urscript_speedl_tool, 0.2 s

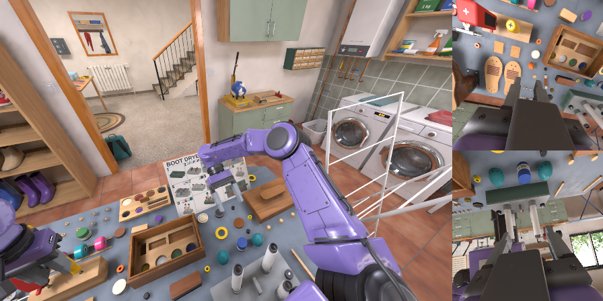R 18 512 357, 42 56 -71, 86 0 51, 72. L -405 449 129, 0 100 1, 86 0 50, 30. Base. Camera 743, 0 59 80, 100 0 0

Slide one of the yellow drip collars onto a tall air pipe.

speedl(in_tool([0.000, 0.000, 0.000, 0.00, 0.00, 0.00]), a=5) # right
rq_move(59) # right
speedl(in_tool([0.000, 0.000, 0.000, 0.00, 0.00, 0.00]), a=5) # left
rq_move(174) # left
set_base([0.228, -0.005, -0.23])
